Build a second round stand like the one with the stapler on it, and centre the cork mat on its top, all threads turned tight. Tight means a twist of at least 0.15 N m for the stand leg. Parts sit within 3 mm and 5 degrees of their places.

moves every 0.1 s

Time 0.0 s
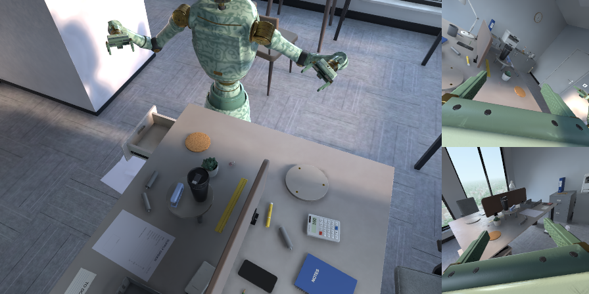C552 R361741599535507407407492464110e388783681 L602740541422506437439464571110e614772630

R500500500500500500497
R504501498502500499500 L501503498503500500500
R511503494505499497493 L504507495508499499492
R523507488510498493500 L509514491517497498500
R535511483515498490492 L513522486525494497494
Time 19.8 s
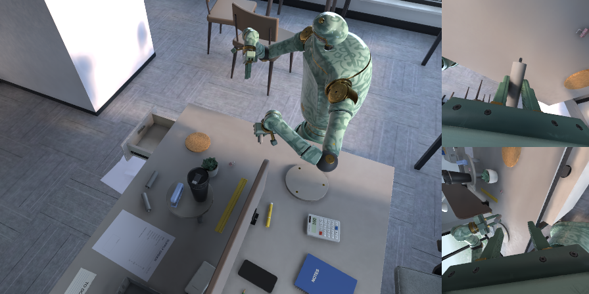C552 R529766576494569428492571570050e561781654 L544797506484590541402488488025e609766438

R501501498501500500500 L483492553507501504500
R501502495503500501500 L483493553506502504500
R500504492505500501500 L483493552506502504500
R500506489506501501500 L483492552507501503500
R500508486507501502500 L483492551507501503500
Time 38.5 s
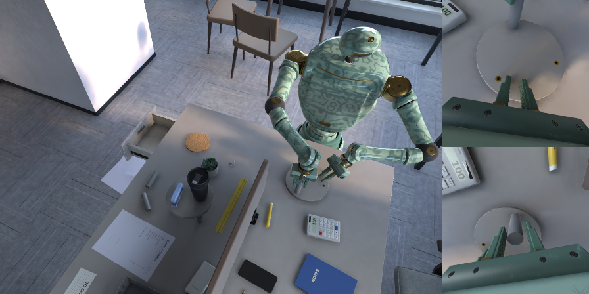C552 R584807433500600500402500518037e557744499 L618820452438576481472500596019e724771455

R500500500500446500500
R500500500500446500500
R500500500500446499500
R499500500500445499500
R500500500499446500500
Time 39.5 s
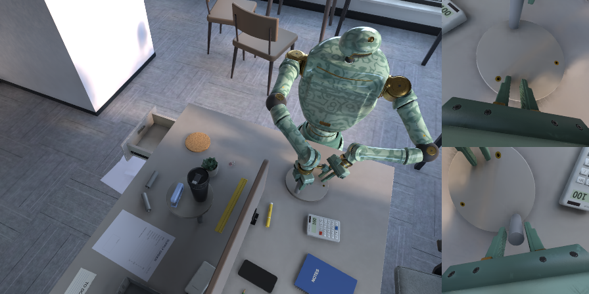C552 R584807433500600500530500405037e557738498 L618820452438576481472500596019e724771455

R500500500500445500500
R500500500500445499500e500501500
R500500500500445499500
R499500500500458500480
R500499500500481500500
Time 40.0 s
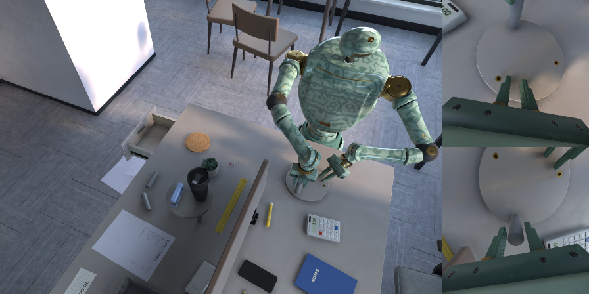C552 R584807433500600500596500470031e558737498 L618820452438576481472500596019e724771455

R500500500500495500500
hold
R500500500500513500500
R500500500500535500500
R500500500500549500500
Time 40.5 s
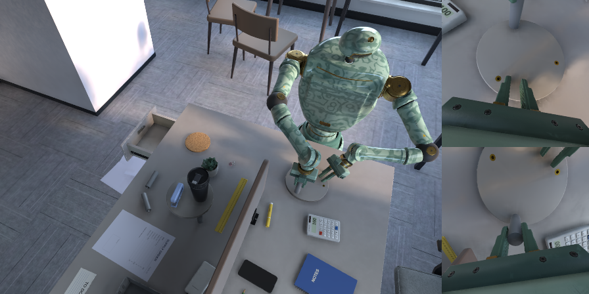C552 R584807433500600500588500453025e558737498 L618820451438576481472500596020e724771455

R500500500500554500500
R500500500500554500500
R500499500501554500500
R500499501501555501500
R500499501501554501500
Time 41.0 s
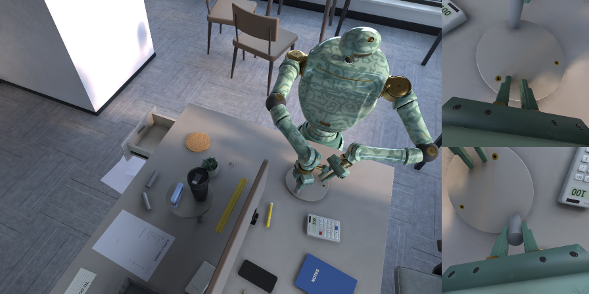C552 R584807433500600499505499400025e557739498 L618820452438576481472500596020e724771455

R500499501501555500500
R500499501501555500500
R500499501502555500500
R500499501502555500500e501508500
R500499501502554500500
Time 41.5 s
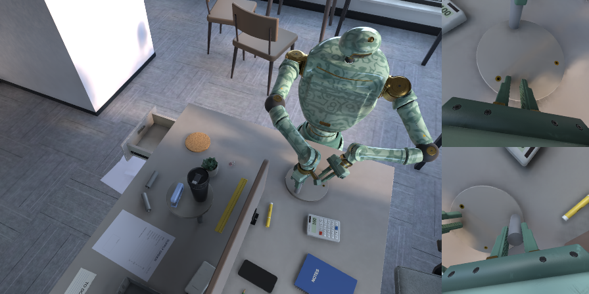C552 R584807433500600499416499445025e556741499 L618820452438576481472500596020e724771455

R500499500501554500500
R501498500501555500500
R501498500501555499500
R501498501501554499500
R501498501501555499500
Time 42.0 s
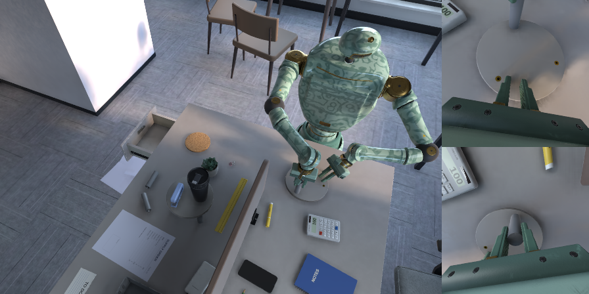C552 R584807433499600499406500534025e556744499 L618820451438576481472500596020e724771455

R501498501501554499500
R501498500501555499500
R501498500501555499500
R501498500501554498500
R500498501501554498500
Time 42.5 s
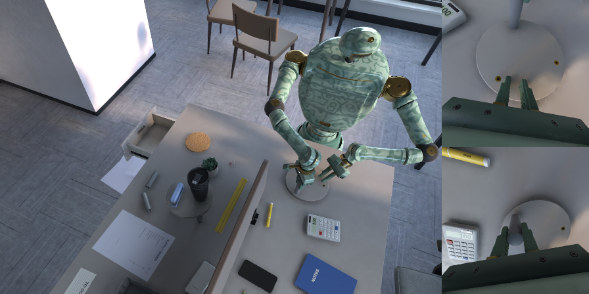C552 R584808433499600500491500600025e557748499 L618820451438576481472500596020e724771455

R500498501501555499500e501510501
R500497500501554499500
R500498500501554499500 L501506501
R500497500501554499500
R500497500501554499500
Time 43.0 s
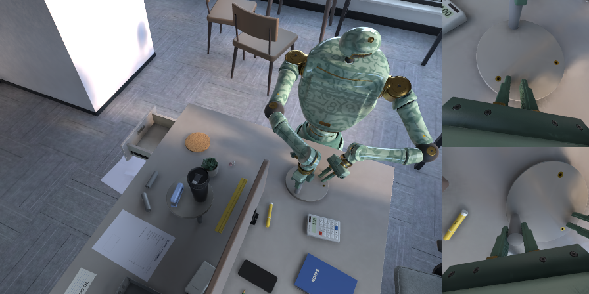C552 R584808433499600500581501558025e557753500 L618820451438576481472500596019e724771455

R500497500501542499500
R500497500501520499500
R500497500501506499500
hold
hold
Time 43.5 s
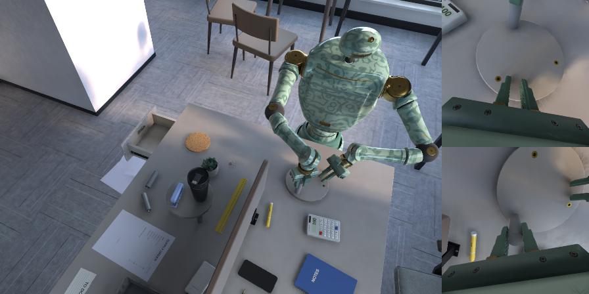C552 R584808433499600500597501523025e558754500 L618820451437576481471500596019e724771455

R500497500500499499512
hold
R500499501
hold
R500500501501487500500
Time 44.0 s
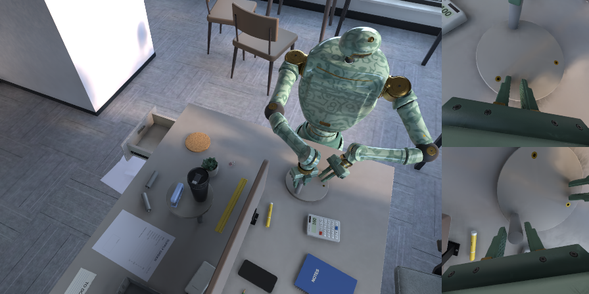C552 R584807433500600499597500523037e557754500 L618820451437576481471500596019e724771455

R500500501500466500500
R500500500500451500500
R500501500500446500500
R500500500500446500500
R499500500499445500500
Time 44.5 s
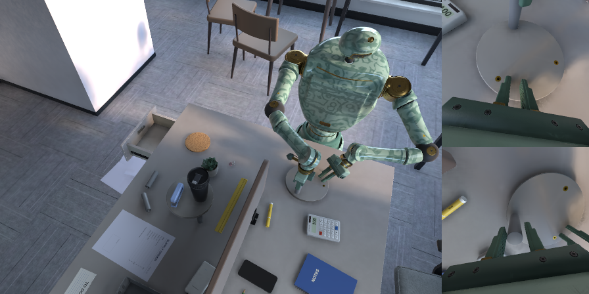C552 R584807433500600500547500588037e557750499 L618820451437576481471500596019e724771455

R499500500499445500500
R500500501500446500500
R501500500500446500500e500496500
R500500500499445500500
R500500500500446500500
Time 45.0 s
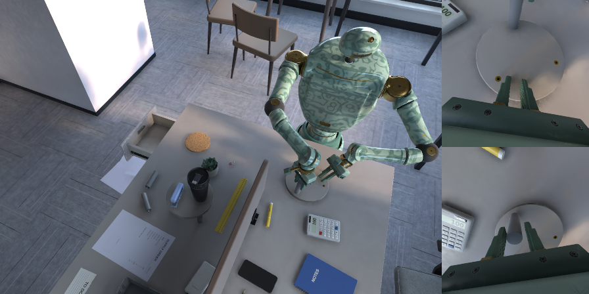C552 R584807433500600500448500585037e556746499 L618820451437576481471500596019e724771455

R500499500500445500500
R500499500500445499500
R499500501500445499500
R500500500499445500500
R500500500499445500500
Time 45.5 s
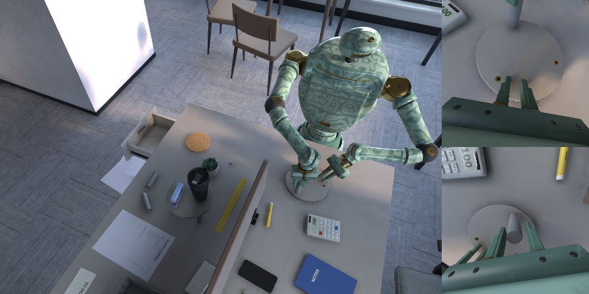C552 R584807433500600500400500499037e556742498 L618820451438576481471500596019e724771455

R500500500500445499500
R500500500500445499500
R500500500500446500500
R500500500499446500500
R500500500499446499500
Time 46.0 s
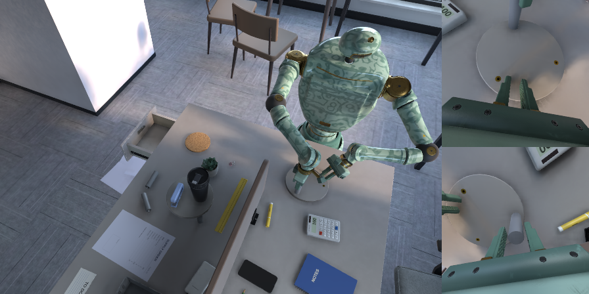C552 R584807433500600500450500413037e557739498 L618820451437576481471500596019e724771455

R500500500500445499500
R500500501500445500500e501499500
R500500500500445500500
R500500500500446500500
R500500500500445499500
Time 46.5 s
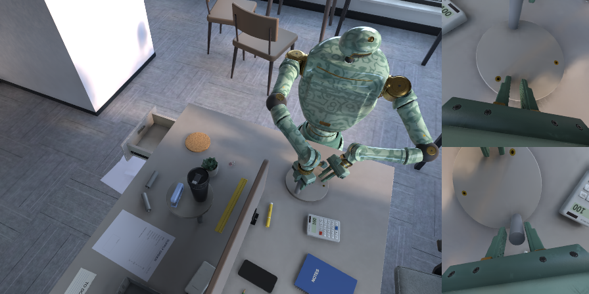C552 R584807433500600500549500413037e558738498 L618820451438576481471500596019e724771455

R500500500500445499500
R500500500499445500500
R500500500499458500500
R500499500500480500500
hold
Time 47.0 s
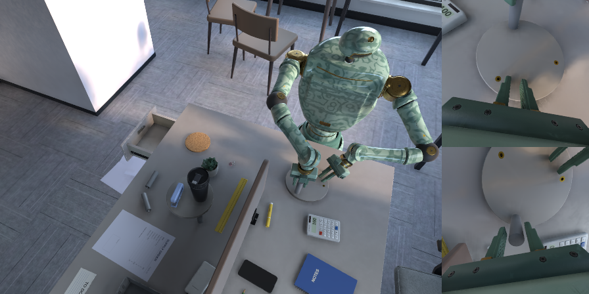C552 R584807433500600500597500475037e558736498 L618820451438576481471500596019e724771455

R500500500
R500500500500501500480
hold
hold
R499500500
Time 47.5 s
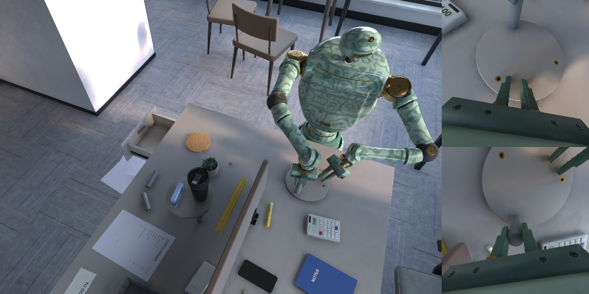C552 R584807433500600500597500475025e558736498 L618820451437576481471500596019e724771455

R499500500500512500500
R499500500500534500500
R499500500501550500490
R499500500501555500500
R499500500501556500500
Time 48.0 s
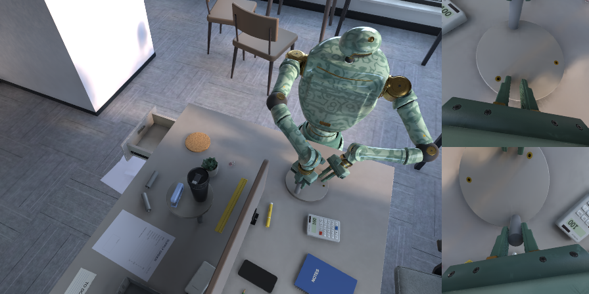C552 R585807433500600499554499416025e558737498 L618820451437576481471500596019e724771455

R498500501501555500500
R498499501501555500500e498507500
R498499501501556500500
R499499501501556500500
R499499501502556500500
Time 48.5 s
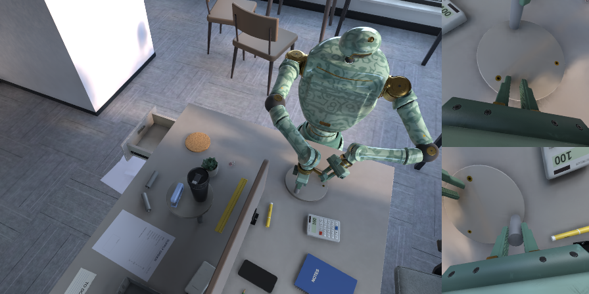C552 R584807433500600499454499411025e556740498 L618820452437576481472500596020e724771455

R500499501502554500500
R500499501502554500500
R500499501502555500500
R501499501502555500500
R501499501502554499500
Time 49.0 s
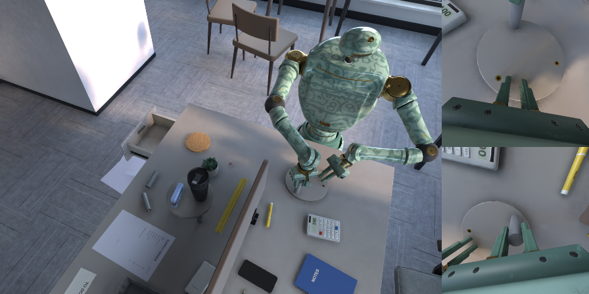C552 R583807433499600499400499494025e556742499 L618820452438576481472500596020e724771455

R502498502501555499500
R502498502501554499500e499508501
R503499501501555499500
R503499501501555498500
R503498501501554498500
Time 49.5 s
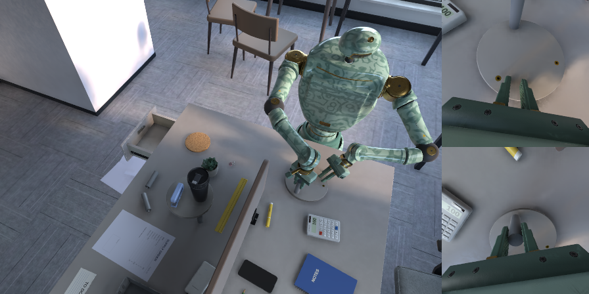C552 R583808433499600499444500583025e556746499 L618820452438576481472500596019e724771455

R503498501501554498500
R504498501501555498500
R503498500501554498500
R503498500501554499500
R503497500500555499500
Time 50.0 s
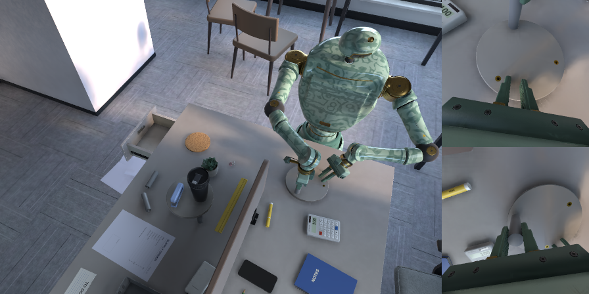C552 R584808433499600500541501591025e557749499 L618820451438576481471500596019e724771455

R502497500500555499500
R501498500501555498500e502511501
R501498500500555498500
R500497500500543499500
R500497500500520499500
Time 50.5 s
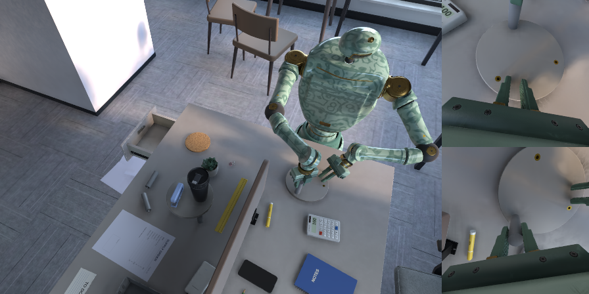C552 R584808433499600500596501527025e558754500 L618820451438576481471500596019e724771455

R500497499500505499500
hold
hold
R500497500500499499512
hold
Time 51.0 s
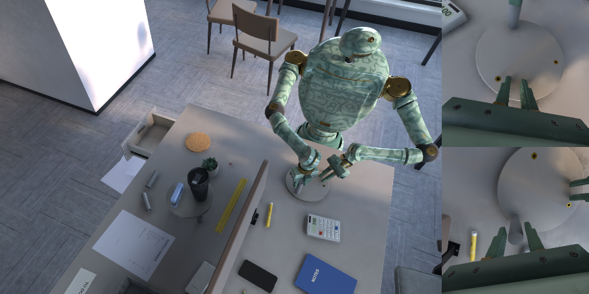C552 R584807433499600500597501523037e558754500 L618820451438576481471500596019e724771455

hold
hold
R500500500500491500500
R500500500500470500500
R500500500500453500500
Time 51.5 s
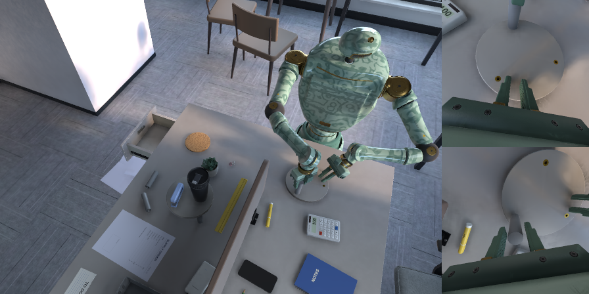C552 R584807433500600500586500551037e558753500 L618820451438576481471500596019e724771455

R500501501500447500500
R499500501499446500500
R499500500499446499500
R500500500500445500500
R501500500500445500500
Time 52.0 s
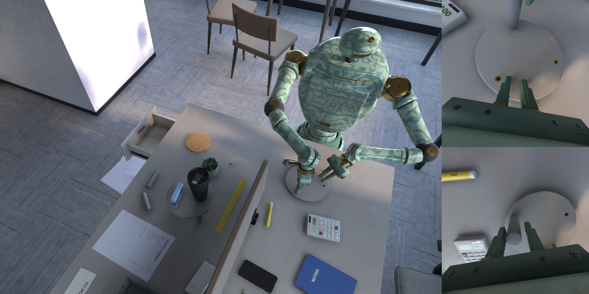C552 R584807433500600500501500600037e556748499 L618820451438576481471500596019e724771455

R500500500500445500500
R499500500499445500500
R500500500499446500500
R500499500500446500500
R500500501500445500500e501497500
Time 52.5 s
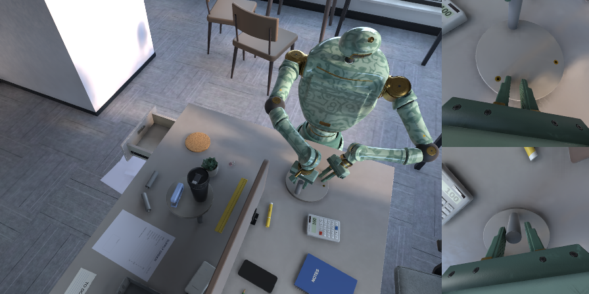C552 R584807433499600500414500552037e557744499 L618820451438576481471500596019e724771455

R500500500500445499500
R500500500500445499500
R500500500499445500500
R500500500499446500500
R499500500500446500500
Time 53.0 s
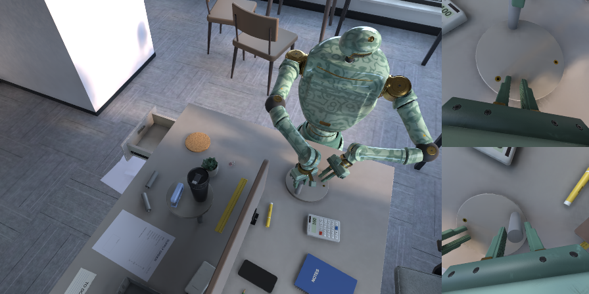C552 R584807433500600500412500453037e557741499 L618820451438576481471500596019e724771455

R500500500500446499500
R500500500500445499500
R500500500500446500500
R500500500500445500500
R500500500499445499500
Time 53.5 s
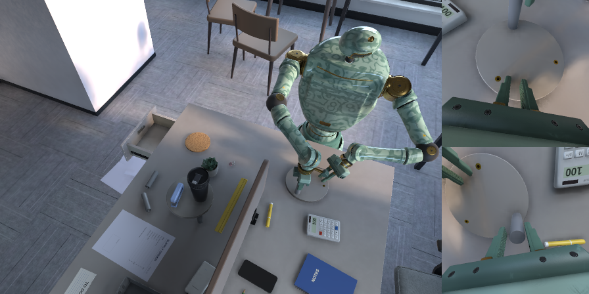C552 R584807433500600500496500400037e558738498 L618820451438576481471500596019e724771455

R500500500499445499500
R500500501500446500500
R500500500500445500500
R500500500500445500500
R500500500500446499500e500500500
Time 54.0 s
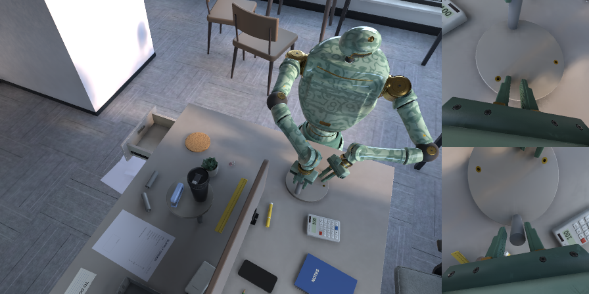C552 R584807433500600500584500446037e558736498 L618820451438576481471500596019e724771455

R500500500500455499500
R499500500500475500500
hold
hold
R500500500500500500480
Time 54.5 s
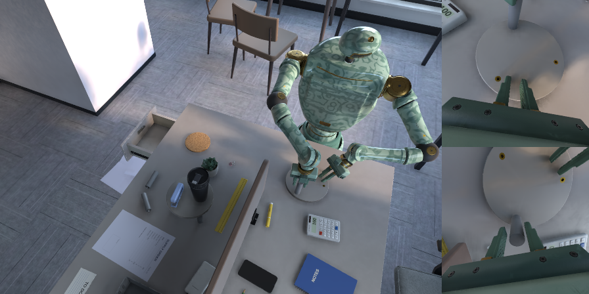C552 R584807433500600500597500475034e558736498 L618820451438576481471500596019e724771455

hold
hold
hold
R499500500500509500500
R499500500500530500500
R499500500500547501500
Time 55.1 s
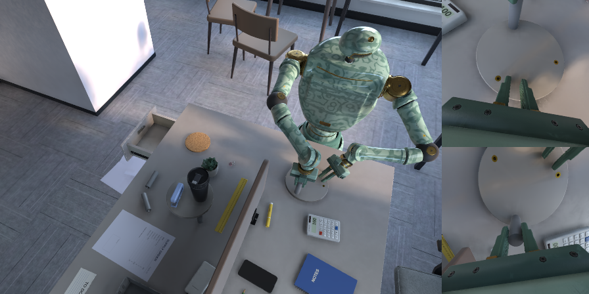C552 R584807433500600500590500457025e558736498 L618820451437576481471500596019e724771455

R499500500501554501500
R498500500501556501500
R498500500501556501500
R498500501501556501500
R498500501501556501500
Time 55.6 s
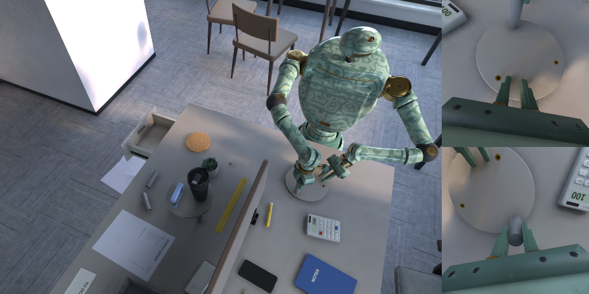C552 R584807433500600499509499400025e557738498 L618820451437576481472500596019e724771455

R498499501501555501500
R499499501501555500500e499507500
R500499501502555500500
R500499501502555500500
R501499501502555500500
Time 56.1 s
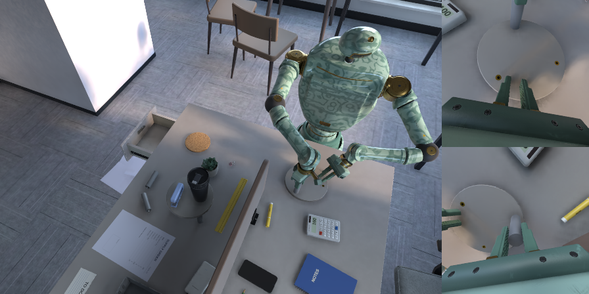C552 R584807433500600499419499441025e556741499 L618820452438576481472500596020e724771455

R501499501502555500500
R502499502501555499500
R503499502501555499500
R503499502501554499500
R504498501501555499500
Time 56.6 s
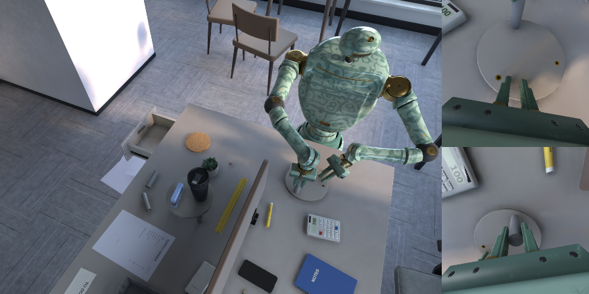C552 R583807433499600499408499540025e556743499 L618820452438576481472500596019e724771455

R504499501501555498500e501509500
R505499501501554498500e501510500
R504499502501554498500e501509500
R505498502501555498500
R504498501501555498500
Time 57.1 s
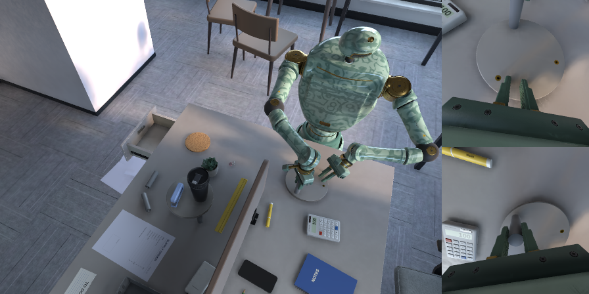C552 R583807433499600499488501599025e556747499 L618820452438576481471500596019e724771455

R504499501501554498500 L500506500
R503499501501554499500
R503498501501554499500
R502498501501554499500
R502498500501554499500
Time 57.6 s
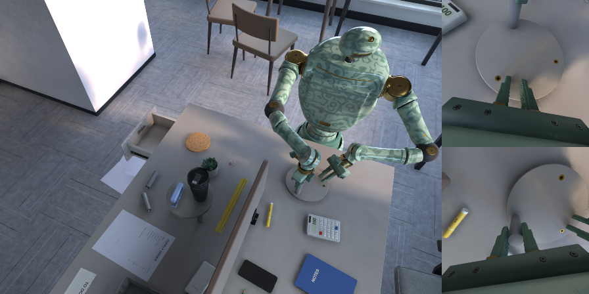C552 R584808433499600499579501561025e557751500 L618820451438576481471500596019e724771455

R501498500501546499500
R501497500501526499500
hold
hold
R500497500500500499512
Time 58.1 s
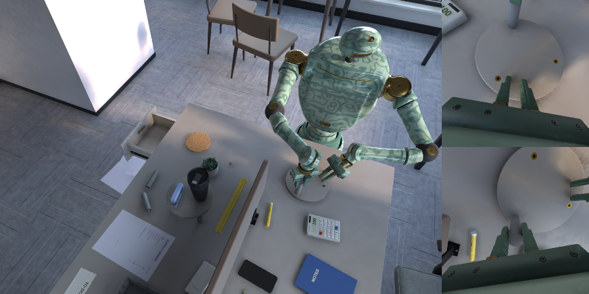C552 R584808433499600500597501523025e558753500 L618820451438576481471500596019e724771455

hold
hold
hold
R500501501501498499500
R500501501501482500500
